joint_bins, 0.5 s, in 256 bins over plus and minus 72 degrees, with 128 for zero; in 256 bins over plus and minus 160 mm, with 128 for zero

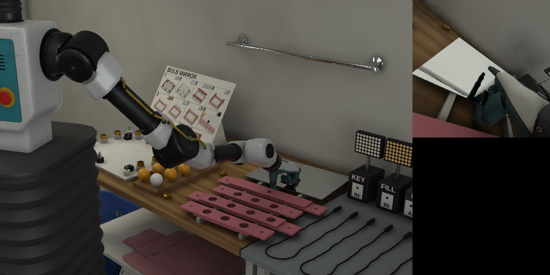R joints 19 34 52 20 -30 18, 496 -605 0, 15 -9 -99, 85 -50 17, 53, tips 17 23 106, 27 144 97, 5 40 64, -10 38 59, -21 38 54. Torso joints 399. Base. Camera -1178 -854 779, 90 27 -34, 29 -96 -1

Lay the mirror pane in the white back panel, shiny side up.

133 127 122 127 132 126 138 128 128 128 128 128 128 128 128 128 128 128 128 128 128 128 128 128 128 128
